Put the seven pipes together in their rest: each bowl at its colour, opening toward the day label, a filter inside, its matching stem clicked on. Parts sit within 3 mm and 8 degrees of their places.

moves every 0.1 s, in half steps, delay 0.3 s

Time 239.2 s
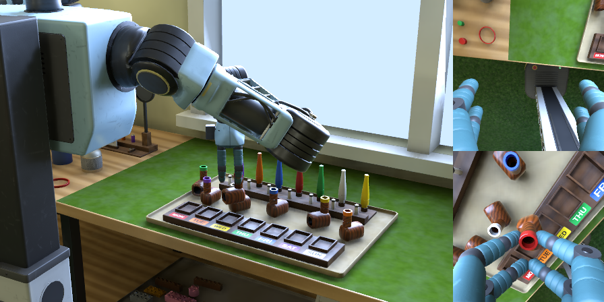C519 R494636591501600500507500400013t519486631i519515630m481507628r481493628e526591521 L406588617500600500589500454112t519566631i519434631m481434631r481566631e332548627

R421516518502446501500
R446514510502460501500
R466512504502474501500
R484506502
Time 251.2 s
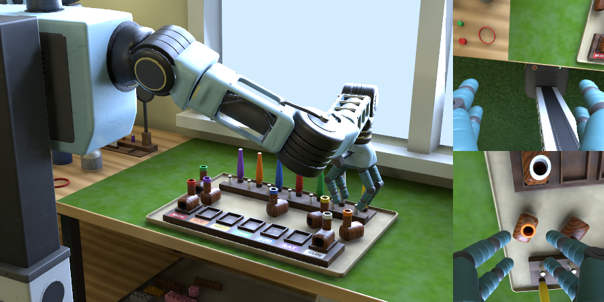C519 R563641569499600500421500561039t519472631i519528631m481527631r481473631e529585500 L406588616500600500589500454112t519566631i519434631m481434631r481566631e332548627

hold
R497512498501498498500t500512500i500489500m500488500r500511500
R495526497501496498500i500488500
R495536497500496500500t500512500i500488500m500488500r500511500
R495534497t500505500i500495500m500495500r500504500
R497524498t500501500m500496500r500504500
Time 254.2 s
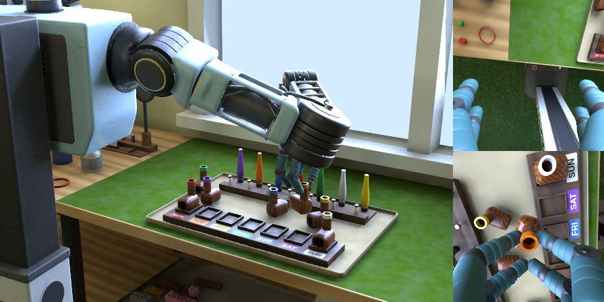C519 R532634574500600500437500423012t519487631i519515631m481506628r481493628e531581498 L406588616500600500589500454112t519566631i519434631m481434631r481566631e332549627

R412502521499402502500
R414504522501402503500
R416508522501402503500
R421510522502402501500
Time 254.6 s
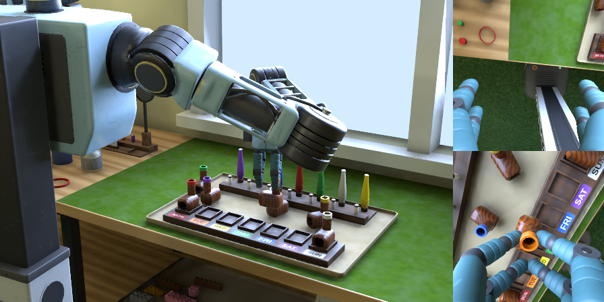C519 R515633578501600500491500400012t519487631i519515631m481506628r481493628e530584503 L406588616500600500589500454112t519566631i519434631m481434631r481566631e332549627

R424512522500402500500
R430516523500402500500
R435518522500402500500
R446518520501410503500
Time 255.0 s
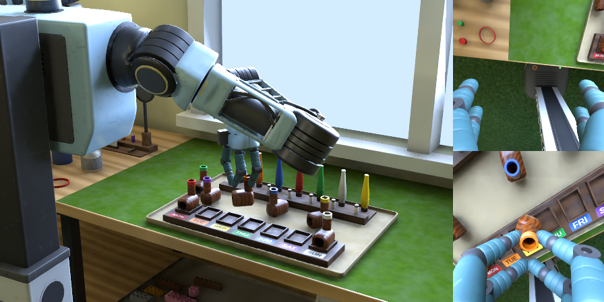C519 R501635582500600500549500413012t519487631i519515631m481506628r481493628e528589511 L406588616500600500589500454112t519566631i519434631m481434631r481566631e332549627

R458516516501420503500
R472514510500442500500
R480510506500464500500e490510515
R488506504502482501500
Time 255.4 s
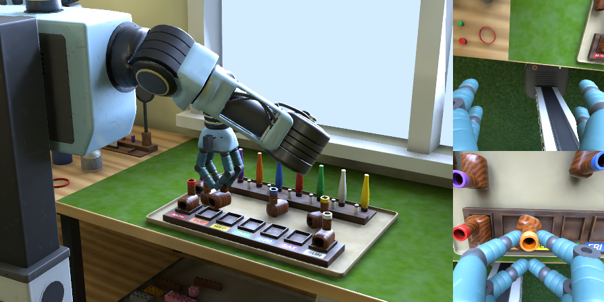C519 R489638586501600500589499455012t519487631i519515631m481506628r481493628e526592520 L406588617500600500589500454112t519566631i519434631m481434631r481566631e332549627

hold
hold
hold
hold
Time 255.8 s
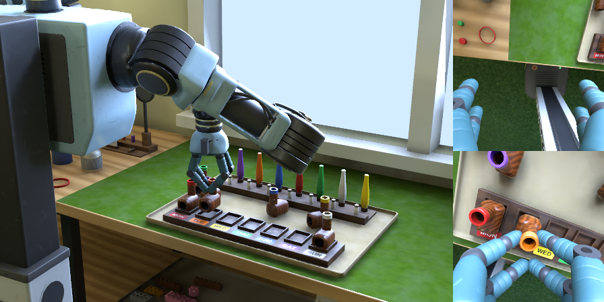C519 R485640588500600499598500481012t519487631i519515631m481506628r481493628e524593523 L405588617500600500589500454112t519566631i519434631m481434631r481566631e332549627

hold
hold
R502500497
hold
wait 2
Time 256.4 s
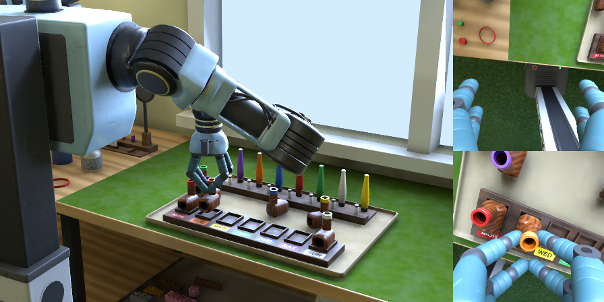C519 R485640588500600500598500482012t519487631i519515631m481506628r481493628e524593522 L405588617500600500589500454112t519566631i519434631m481434631r481566631e332549627

R498502499497502501500
R497504501493504503500
R497510501
R497514501
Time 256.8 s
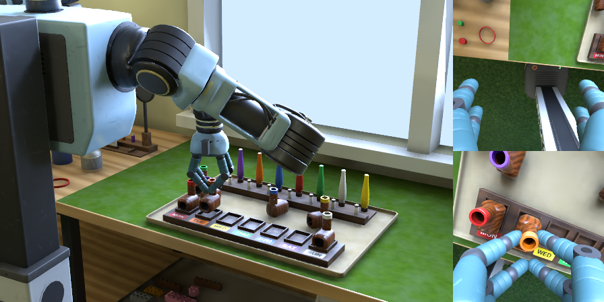C519 R485640588500600500598500482012t519487631i519515631m481506628r481493628e524593522 L406588617500600500589500454112t519566631i519434631m481434631r481566631e332549627

R498516499
R498514496
hold
hold
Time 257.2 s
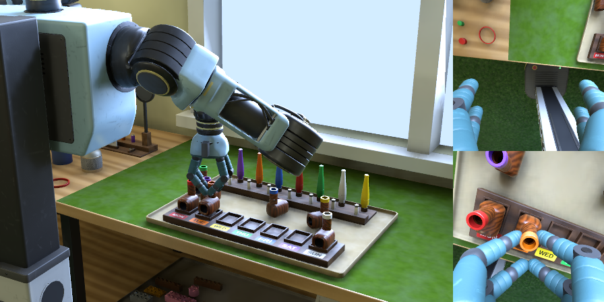C519 R485642588499600497598501480012t519487631i519515631m481506628r481493628e523594523 L405588617500600500589500454112t519566631i519434631m481434631r481566631e332549627

hold
Rt500505498i500491497m500498499r500502499
R500498500t500502499i500497499m500499500r500501500
Rt500499500i500501500m500501500r500499500
R500494500t500497500i500503500m500503500r500497500
R502486501t500495500i500505500m500505500r500495500
R503474509t500486500i500514500m500516502r500485502
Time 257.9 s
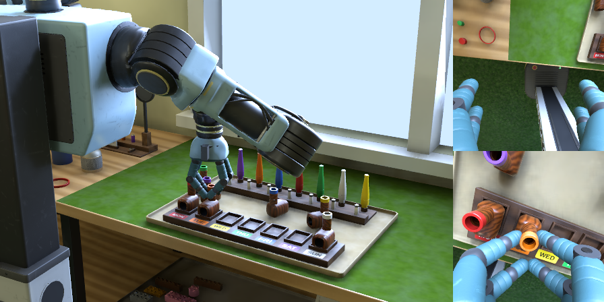C519 R485644588499600497598501480013t519486631i519516631m481506628r481493628e523594523 L405588617500600500589500454112t519566631i519434631m481434631r481566631e332549627

R509464534500496500500t500488500i500511500m500517503r500484503
R511460567500492500500t500492500i500506500m500515502r500486502
R504466599501488498500t500498500m500509502r500492501
R493476620504488498500m500505501
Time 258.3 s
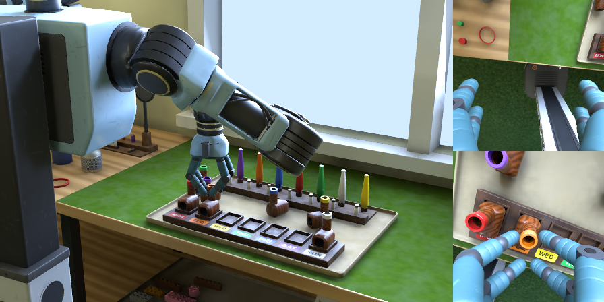C519 R485642588499600497598501480021t519482631i519519631m481509628r481489628e523594524 L406588617500600500589500454112t519566631i519434631m481434631r481566631e332549627

R479492627504488498500
R471506624506488499500r500498500
R469516609506488499500
R474522591506490499500
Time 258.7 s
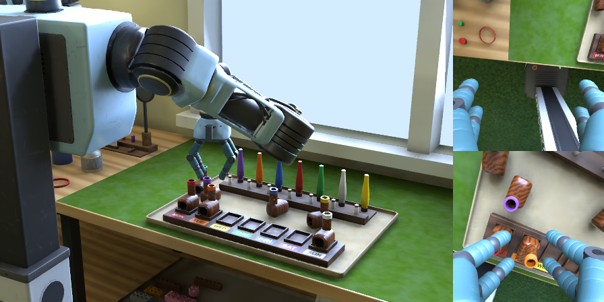C519 R486636604499600497599500486039t519472631i519528631m481526631r481474631e520592537 L406588617500600500589500454112t519566631i519434631m481434631r481566631e332549627

R480522563504492498500
R488518540
R494512520
R498506506503498499500
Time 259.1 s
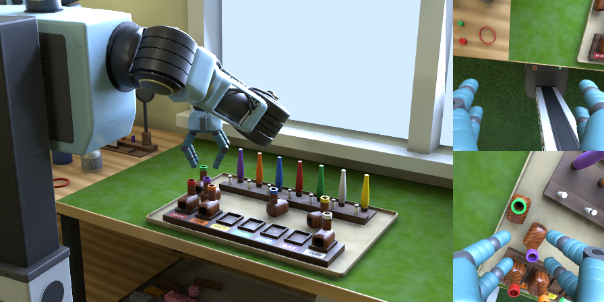C519 R482638622500600498600500492039t519472631i519528631m481527631r481473631e510590554 L405588617500600500589500454112t519566631i519434631m481434631r481566631e332549627

hold
R501500498
hold
hold
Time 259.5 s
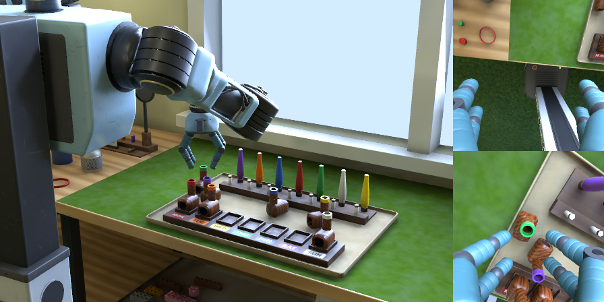C519 R480641629500600499600500494039t519472631i519528631m481527631r481472631e506589558 L405588617500600500589500454112t519566631i519434631m481434631r481566631e331549627

R500512500502498501500t500506500i500494500m500494500r500505501
R500526500502496501500t500512500i500488500m500488500r500511501
R498534499t500512500i500488500m500488500r500511500
R499532497t500503500i500497500m500498500r500503500e488514497
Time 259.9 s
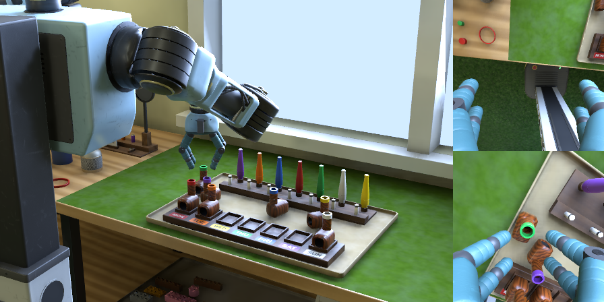C519 R480641629500600499600499495039t519472631i519528631m481527631r481472631e506589558 L405588617500600500589500454112t519566631i519434631m481434631r481566631e331549627

R499524497t500505499i500492498m500493498r500508498
R501516496t500508497i500488496m500488496r500512496
R501506498t500509497i500486495m500486495r500514495
Rt500508497
